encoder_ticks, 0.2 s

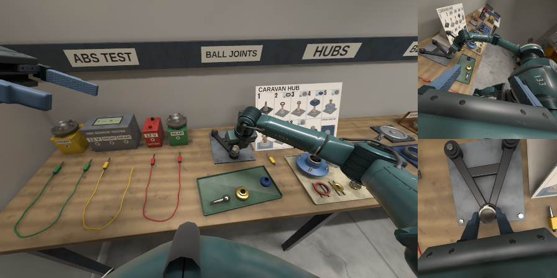R joints 63 36 -71 88 -124 77 44, 570 -181 66, 33 4 -94, 9 -100 -1, 35. L joints 54 52 -10 113 -50 89 -8, 354 173 438, -5 -91 -40, -95 -8 30, 110. Torso joints 442. Base. Camera 113 -10 538, 74 -9 -66, -12 -99 0
2766,2462,1236,3045,634,2919,2544,35,2668,2634,1938,3331,1476,3061,1957,110,442,0,0,2048

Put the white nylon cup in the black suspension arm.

2758,2460,1233,3038,628,2909,2543,27,2668,2634,1939,3332,1476,3061,1957,110,442,0,0,2048
